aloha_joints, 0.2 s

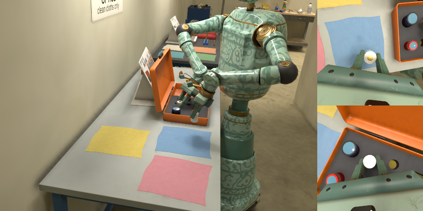R joints 88 -7 -133 98 -164 74 -78, 407 54 60, 56 13 -82, 22 -98 0, 33. L joints 46 72 -63 111 92 -68 12, 422 332 126, 24 -24 -94, -69 -73 1, 33. Torso joints 430. Base. Camera 901 1540 726, -22 -89 -40, -97 22 5
[0.804, 1.261, -1.094, 1.940, 1.612, -1.188, 0.204, 0.30, 1.541, -0.122, -2.315, 1.711, -2.858, 1.286, -1.366, 0.30, 0.430, 0.000, 0.000, 0.000]

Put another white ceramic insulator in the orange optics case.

[0.805, 1.263, -1.093, 1.942, 1.614, -1.189, 0.205, 0.00, 1.537, -0.132, -2.329, 1.697, -2.856, 1.272, -1.350, 0.21, 0.429, 0.000, 0.000, 0.000]
